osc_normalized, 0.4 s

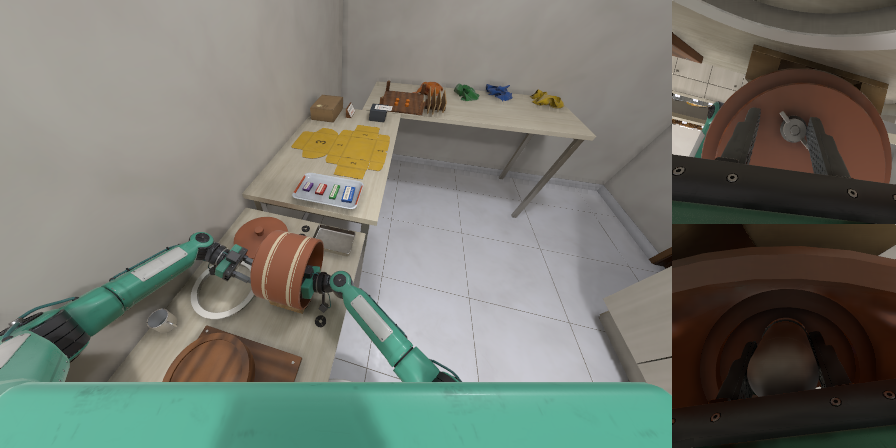R 500 183 82, 20 96 -18, -90 25 37, 49. L 512 267 84, -27 -86 -43, 96 -26 -9, 46. Base. Head 0 48. Camera 133 3 769, 67 0 -75, 0 -100 0

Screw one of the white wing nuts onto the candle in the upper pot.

[0.000, 0.000, 0.000, 0.000, 0.000, 0.000, 0.28, -0.081, 0.021, 0.140, 0.000, 0.000, 0.000, 0.16, 0.000, 0.000, 0.000, 0.000, 0.000]
